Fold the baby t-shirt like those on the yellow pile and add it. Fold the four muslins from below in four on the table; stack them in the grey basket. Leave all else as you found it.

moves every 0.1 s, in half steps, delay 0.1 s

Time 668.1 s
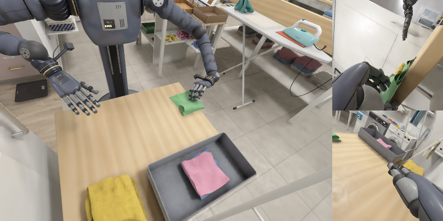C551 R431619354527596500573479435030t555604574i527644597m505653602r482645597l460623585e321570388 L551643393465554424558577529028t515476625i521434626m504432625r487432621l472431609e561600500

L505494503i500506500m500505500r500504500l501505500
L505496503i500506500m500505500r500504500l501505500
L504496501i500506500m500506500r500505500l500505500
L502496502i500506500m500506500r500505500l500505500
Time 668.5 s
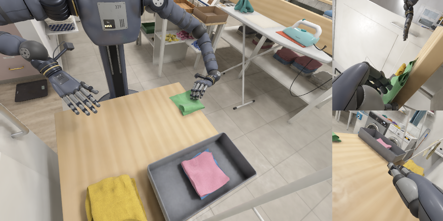C551 R431619354527596500573479435030t555604574i527644597m505653602r482645597l460623585e321570388 L552642394465555424558577529022t515477625i521441626m504439626r487437621l473438609e562599501

L502496502i500507500m500506500r500505500l500505500
L502498502i500507499m500506499r500505500l500505500
L504498501i500507498m500506499r500505500l500505500
L505500503m500505500r500505500l500505500
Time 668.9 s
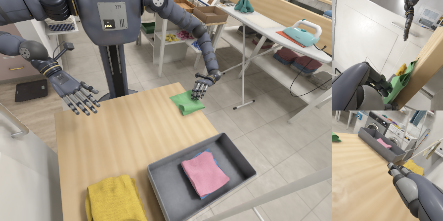C551 R431619354527596500573479435030t555604574i527644597m505653602r482645597l460623585e321570388 L553641394465554424557577529015t515477625i521449626m504446625r487443621l472444609e562598501

Lm500504500r500505500l500505500
Lt500488498i499501500m500501500r500507500
L500500500t502471492i498510496m501504497
Lt504460483i497518491m501508495
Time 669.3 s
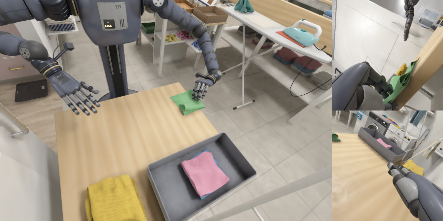C551 R431619354527596500573479435030t555604574i527644597m505653602r482645597l460623585e321570388 L553641394465554424557577529008t515475625i521452625m504451625r487450622l472450609e562598501

Lt505461480i498523487m501511494
hold
Lt505463481i497524487
Lt505463481m502512494
